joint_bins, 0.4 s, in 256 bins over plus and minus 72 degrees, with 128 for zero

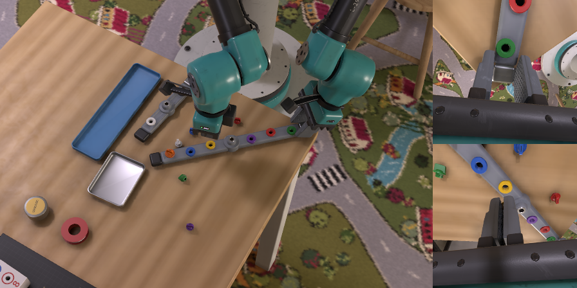R joints -19 60 73 -23 55 -49, 742 -35 77, 0 0 -100, -99 13 0, 3. L joints -4 48 98 3 25 -68, 667 159 22, 15 -37 -92, -93 -37 0, 27. Camera 1473 47 1301, -50 -5 -87, -13 99 2

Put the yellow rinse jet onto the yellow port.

129 130 129 127 125 127 0 128 128 128 128 128 128 0
